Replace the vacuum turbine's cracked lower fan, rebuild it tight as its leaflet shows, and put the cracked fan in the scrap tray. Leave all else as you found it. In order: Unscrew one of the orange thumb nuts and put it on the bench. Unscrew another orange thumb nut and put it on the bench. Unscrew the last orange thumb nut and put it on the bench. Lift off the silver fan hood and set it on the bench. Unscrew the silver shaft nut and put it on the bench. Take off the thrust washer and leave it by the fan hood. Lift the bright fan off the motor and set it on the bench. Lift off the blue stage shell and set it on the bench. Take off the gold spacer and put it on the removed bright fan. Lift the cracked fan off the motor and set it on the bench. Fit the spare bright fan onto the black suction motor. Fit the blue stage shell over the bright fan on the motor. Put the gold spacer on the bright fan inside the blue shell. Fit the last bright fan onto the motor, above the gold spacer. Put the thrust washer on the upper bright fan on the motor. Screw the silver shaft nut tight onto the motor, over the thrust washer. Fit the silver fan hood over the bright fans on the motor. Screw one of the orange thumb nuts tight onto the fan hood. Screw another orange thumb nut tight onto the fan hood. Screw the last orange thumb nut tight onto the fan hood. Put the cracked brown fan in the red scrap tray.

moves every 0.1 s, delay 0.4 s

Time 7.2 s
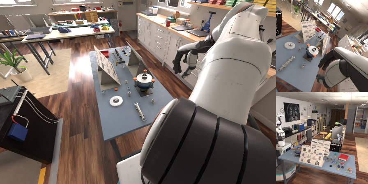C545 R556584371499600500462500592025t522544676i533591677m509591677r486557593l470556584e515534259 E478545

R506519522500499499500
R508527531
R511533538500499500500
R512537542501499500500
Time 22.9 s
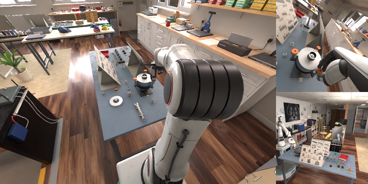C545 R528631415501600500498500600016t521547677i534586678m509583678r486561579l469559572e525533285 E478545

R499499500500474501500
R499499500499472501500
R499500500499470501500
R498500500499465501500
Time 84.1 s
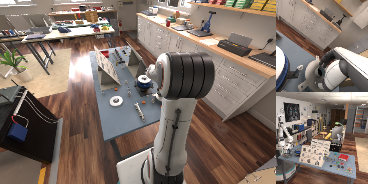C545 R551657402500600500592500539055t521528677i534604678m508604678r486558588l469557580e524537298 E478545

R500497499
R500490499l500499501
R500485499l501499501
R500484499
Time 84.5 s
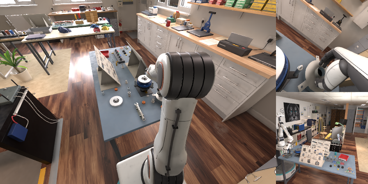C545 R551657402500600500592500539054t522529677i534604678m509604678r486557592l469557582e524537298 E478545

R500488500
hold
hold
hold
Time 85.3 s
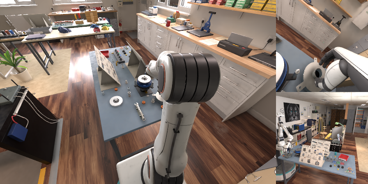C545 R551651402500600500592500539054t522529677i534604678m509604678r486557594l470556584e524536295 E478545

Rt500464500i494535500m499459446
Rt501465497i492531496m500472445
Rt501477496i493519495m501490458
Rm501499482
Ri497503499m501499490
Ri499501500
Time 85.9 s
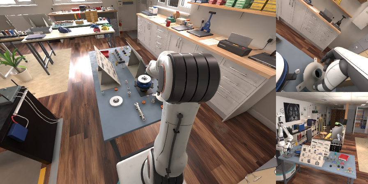C545 R551651402500600500592500539080t521500679i528636680m507566637r486557594l470556584e524536295 E478545

Rt500508501i500489502
Rt500514501i500483502
Rt500516501i500483501
Rt500513500i500487500
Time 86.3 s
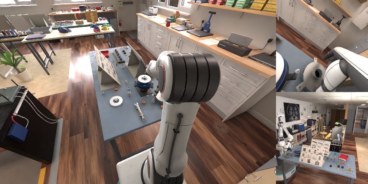C545 R551651402500600500592500539100t522484675i522649676m509562607r486557594l470556584e524536295 E478545

Rt500513500i500488500
Rt500514500i500487500
Rt499514500i499487498
Rt500511499i500488491
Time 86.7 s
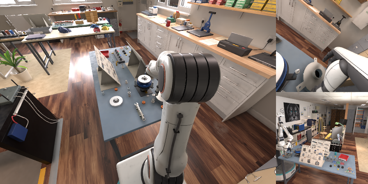C545 R551651402500600500592500539075t522500676i522630678m509562605r486557594l470556584e524536295 E478545

Rt500509494i501488483
Rt500510487i502489481
Rt500508486i502490488
Rt500503491i502489495
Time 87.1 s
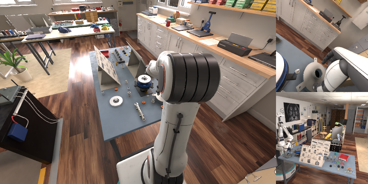C545 R551651402500600500592500539050t521516676i521614677m509562605r486557594l470556584e524536295 E478545

Rt501505490i501490500
Rt502510493i501489500
Rt502512494i500495500
Rt502509498i501496499
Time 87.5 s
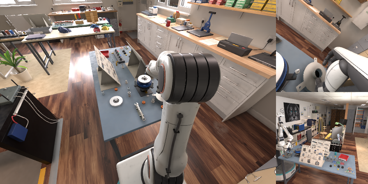C545 R551651402500600500592500539031t522528663i524598657m509562605r486557594l470556584e524536295 E478545

Rt501506500i500498500
Rt500507500
Rt500499499i500497499
Rt500504497i501493496m500500496r500501497l500500497
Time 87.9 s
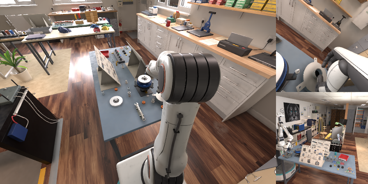C545 R551651402500600500592500539015t524539655i525588657m509562605r486557594l470556584e524536295 E478545

Rt500502500i500500499m499500500r500500501l500500501
Rt500504499i500498499m499500500r500500499l501500500
Rt501508498i501495498m500500498r500500497l501500498
Rt500501500i500501501m500500501r500500501l500500501
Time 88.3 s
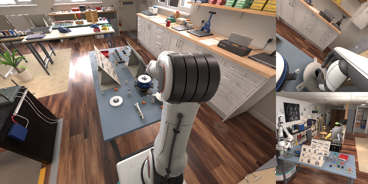C545 R551651402500600500592500539009t524543654i525585656m509562605r486557594l470556584e524536295 E478545

R499498500t500499502i499504502r500500502
R494492503500498500500
R488483507500495500500
R480474512500492500500
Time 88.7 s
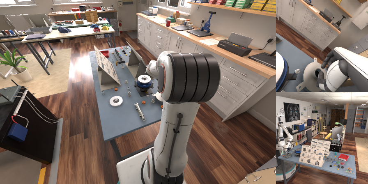C545 R551651402500600500592500539000t525550652i526581654m509561602r486557591l470556582e524536295 E478545

R474468515500490500500
R468464519500487500500
R465466520500486500500
R460473523500484500500
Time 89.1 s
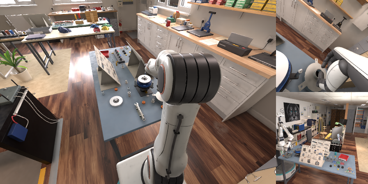C545 R548646404500600500590500543005t524547655i525586656m509561605r486557594l469556585e523535293 E478545

R458482524500483501500
R460489524500484501500
R465492521500486501500
R475495515501490501500
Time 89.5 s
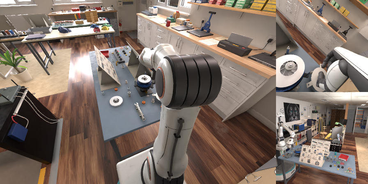C545 R533631413501600500580499560005t524547655i525586656m509561605r486557594l469556585e521535292 E478545

R484496509501493501500
R493498504i501500500
hold
hold
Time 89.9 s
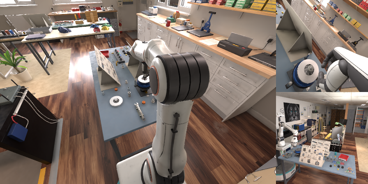C545 R516627423502600499564500577005t524547655i525586656m509561605r486557594l469556585e519536297 E478545

Ri499500500
R500500500500504501500
R497503504500520501500
R495507507500536500500
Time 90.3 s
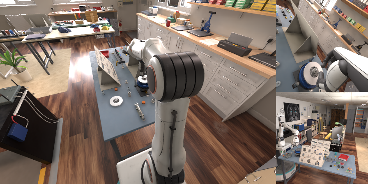C545 R513626425501600500561500579006t524547655i526586656m509561605r486557594l469556585e518537298 E478545

R495509505500543499500
R498509501500545499500
R499509499500545500500
R498509499499540500500
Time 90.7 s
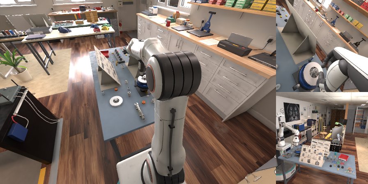C545 R512627426499600500576500565006t524547655i525586656m509561605r486557594l469556585e515540306 E478545

R498508499498524500500
R500508499
R501506498
R501505499
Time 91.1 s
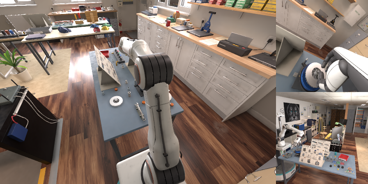C545 R511631427500600501600500504006t524547655i525586656m509561605r486557594l469556585e508552324 E478545

hold
hold
hold
Rt500504500i500497500
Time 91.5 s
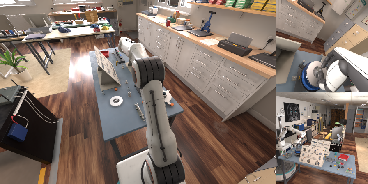C545 R511634427500600500600500491006t524547655i525586656m509561605r486557594l469556585e507554327 E478545

Rt500505500i501495500
Rt500505500
Rt500504500i501495500
Rt500503500i500495500
Rt500503500i499500500
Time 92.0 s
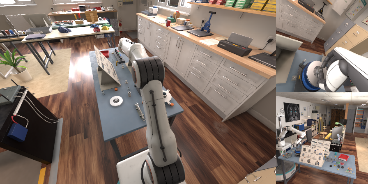C545 R511634427500600499600500491003t525549655i525585657m509561605r486557594l469556585e507554327 E478545

Rt500499499i500499499
Rt501502497i501496497m500501499r500500498l501500498
R500500499500496500500t500502498i501495498m500500497r500500496l501500497
R501499499500481500500m500500496r500500496l501500496
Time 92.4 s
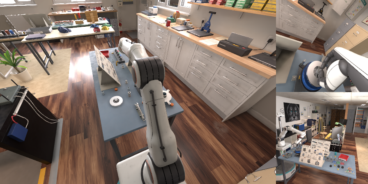C545 R511634427500600499600500491000t524553655i526582657m509561605r486557594l469556585e507554327 E478545

R501499499500465500500m500500496r500500496l500501497
R501499499501458500500m500500497r500501497l500501498
R501499500501456500500t500504499m500500498l500501498
R501499500501456500500t501504498m500500498r500501498
R501499500501457500500
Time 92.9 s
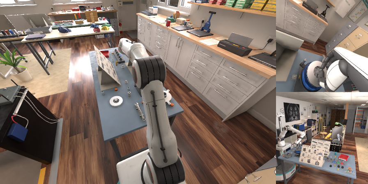C545 R511634427500600499599500510000t524552654i526581656m509562602r486557590l470556581e509548320 E478545

R501500500501458501500t502505498i501495498m500500498r499501498l500500499
R501500500501464501500
R500500500501473501500t502506497i501494497m500501497r499501497l500500498
R500500500501477501500
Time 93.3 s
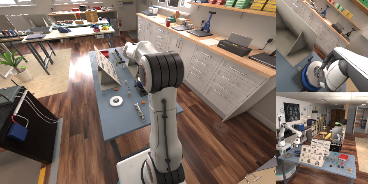C545 R512634428501600499572500569000t524553654i526581657m509562599r486558588l470557579e516539304 E478545

R500500500501479501500t502508496i501493497m500501497r500501497l501501497
R500500500501479500500
R500500500501479500500t502509496i501492497m500500497r500501498l501501498
R501500500501480501500
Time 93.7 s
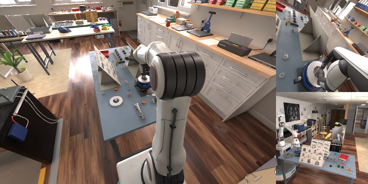C545 R512634428501600499529501596000t524552654i526580656m509563596r485559585l469557578e520537298 E478545

R501500500500481501500t502510495i501491496m500500497r500501498l500501498
R501500500500480500500
R500501500500480501500t502511494i502491495m500501498r500501498
R500501500500479501500
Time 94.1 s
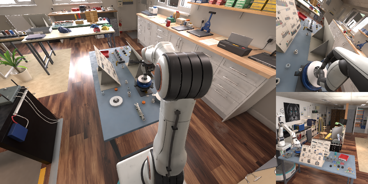C545 R512634428501600500497500600000t524552655i526580657m509563593r486560583l469558575e523536298 E478545

R500501500499476501500
R500501501499474501500
R500501501500473501500
R500501500500471501500
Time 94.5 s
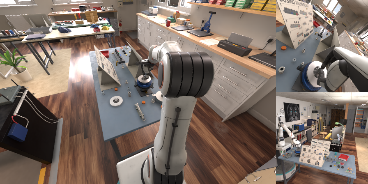C545 R512634429501600500467500594000t524552655i526580656m509564590r486561581l469559573e525538302 E478545

R499501500499465501500
R499501500498461500500
R499501500498459500500
R499501500498458501500
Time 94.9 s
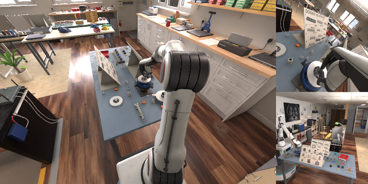C545 R512634429501600501432500573000t524552654i526580656m509564590r486561580l469559573e528542311 E478545

R498502500498460501500
R498502499498463500500
R498502499497465499500
R498502499497472499500
